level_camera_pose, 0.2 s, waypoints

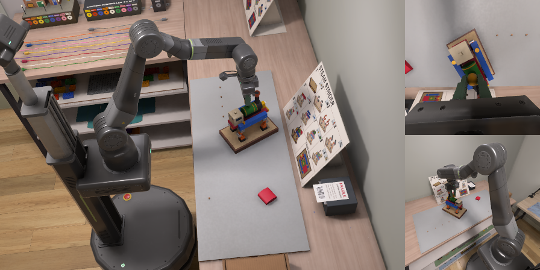R 24 1334 1245, -1 100 0, -12 0 99, 22. Base. Camera 1548, -9 77 63, 99 12 0
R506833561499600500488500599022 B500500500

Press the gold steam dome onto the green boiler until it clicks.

R506834561500600500489500599000
